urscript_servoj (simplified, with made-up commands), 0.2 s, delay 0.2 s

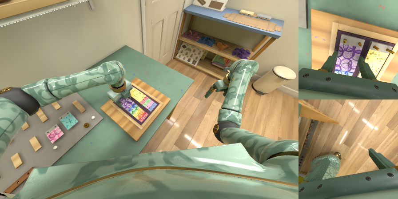R joints 29 14 26 92 113 160 82, 439 -457 15, 0 0 -100, 0 -100 0, 110. L joints 72 29 -82 106 104 -112 157, 432 97 60, 0 0 -100, 71 -71 0, 57. Torso joints 311. Base. Camera 144 -7 531, 51 -6 -86, -11 -99 0
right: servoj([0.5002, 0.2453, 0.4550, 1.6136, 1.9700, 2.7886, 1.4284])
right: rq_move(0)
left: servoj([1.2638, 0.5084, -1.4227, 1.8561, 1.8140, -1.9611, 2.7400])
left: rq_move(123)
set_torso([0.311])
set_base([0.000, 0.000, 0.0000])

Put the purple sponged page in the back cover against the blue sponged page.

left: servoj([1.2629, 0.5090, -1.4233, 1.8578, 1.8131, -1.9607, 2.7411])
left: rq_move(88)
set_base([0.000, 0.000, -0.0001])
